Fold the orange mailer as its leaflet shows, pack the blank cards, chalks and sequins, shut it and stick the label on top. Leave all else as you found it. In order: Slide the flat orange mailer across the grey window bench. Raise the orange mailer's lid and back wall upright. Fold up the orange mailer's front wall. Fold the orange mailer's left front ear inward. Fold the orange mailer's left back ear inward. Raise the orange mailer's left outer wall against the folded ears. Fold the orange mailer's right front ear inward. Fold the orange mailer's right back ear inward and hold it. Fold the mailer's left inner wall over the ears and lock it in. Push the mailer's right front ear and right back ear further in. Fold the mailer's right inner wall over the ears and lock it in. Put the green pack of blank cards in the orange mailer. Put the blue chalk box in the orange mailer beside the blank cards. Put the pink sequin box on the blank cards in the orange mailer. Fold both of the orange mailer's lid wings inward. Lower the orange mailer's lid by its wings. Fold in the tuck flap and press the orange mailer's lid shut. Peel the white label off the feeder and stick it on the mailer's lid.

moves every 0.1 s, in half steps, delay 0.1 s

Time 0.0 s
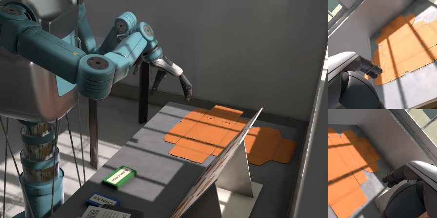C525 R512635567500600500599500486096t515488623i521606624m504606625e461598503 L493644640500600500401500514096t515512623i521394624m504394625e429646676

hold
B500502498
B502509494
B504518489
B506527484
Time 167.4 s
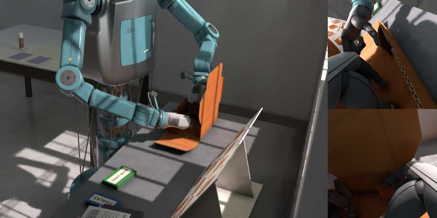C525 R531678605536547580591500459049t515504625i515590626m506544571e425636588 L540686629506600495525503597017t515476625i515431625m506456574e556624724

Rt500501500i500499500m500500497
Rt500498500i500503500
R500502500t500497500m501500500
Rt500497500i500503500m500500501
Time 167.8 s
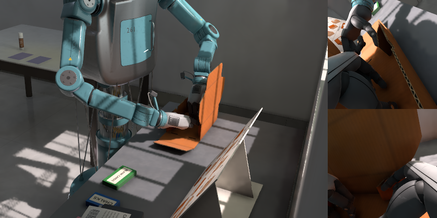C525 R531678605536547580591500459045t515506625i515588626m506544568e425636588 L540686629506600495525503597017t515476624i515431625m506456574e556624724

Rt500497499i500503499m500500502
Rm500500502
Rt500497500m500500502
Ri500502500
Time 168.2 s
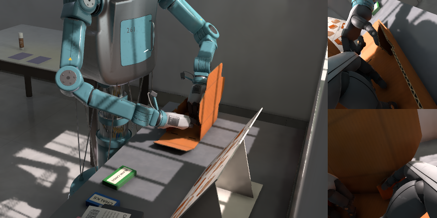C525 R531679605536547580591500459048t515504624i515590626m507544570e425636588 L540686629506600495525503597017t515476624i515431625m506456574e556624724

Rm500500501 Lt501497500
Rm500500501
hold
Rm500500501
hold
Rt500520499i500480499
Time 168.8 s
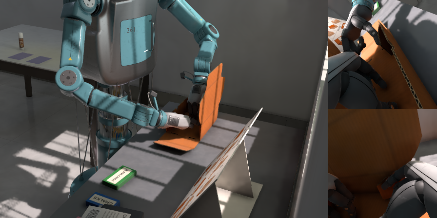C525 R531679605536547580591500459050t515502625i515591626m507544572e425636588 L540686629506600495525503597018t515476624i515431625m506456574e556624724

R500502496t501533496i502467496m500500499
R498502492t503543490i504459490m500500497
R497502489t504540485i505464485
R497502489t502518493i502485494m500500497
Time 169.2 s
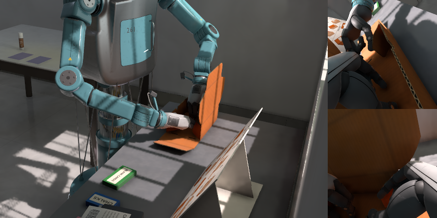C525 R531679604536547580591500459000t517540619i518552619m507544570e425636588 L540686629506600495525503597018t515476624i515431625m506456574e556624724

R497502489t499477506i497526507m500500502
R496500491i497525506
R496500491t499478504i497526504
Rt499487501i498514500m500500503
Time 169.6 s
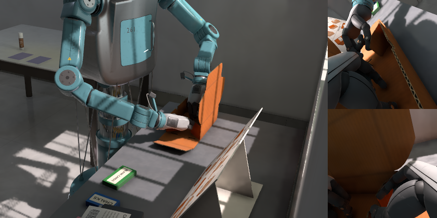C525 R530678602536547580591500459019t516524624i516573625m507543571e424636587 L540686629506600495525503597018t515476624i515431625m506456574e556624724

Rt499491500
hold
Ri500501500 L501502498500500500500
Rt500499500i501499501
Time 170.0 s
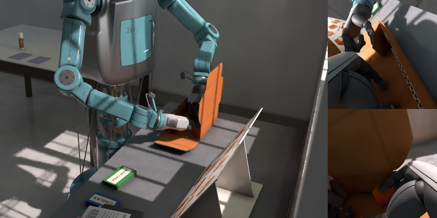C525 R530679601536547580591500459033t515515624i514582625m507543574e424636587 L540686629506600496525503597017t515476624i515431625m506456574e556624724

Ri501497501
Rt501502500i501496500 Lt500501500
Ri500496500
Rt500503500i500497500 Lt500502500
